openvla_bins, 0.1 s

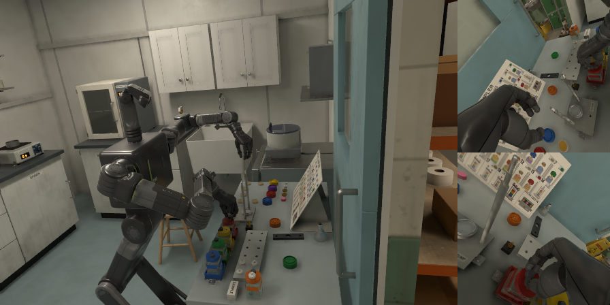R 5 293 1504, 10 94 32, 97 -2 -25, 10, tips 14 32 124, 24 55 126, 7 58 126, -10 43 56, -22 42 51. L 77 20 1689, 10 94 31, -59 -20 78, 27, tips 15 -26 125, 24 -67 125, 6 -68 125, -10 -40 66, -21 -39 60. Base. Camera 867, -10 -94 -32

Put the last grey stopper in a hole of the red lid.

128 130 128 128 128 128 0 128 128 128 128 128 128 128 128 128 128 128 128 128 128 128 128 128 128 128 128 128 72 128 128 128 128 128 128 128 128 128 128 128 128 128 128 128 128 128 128
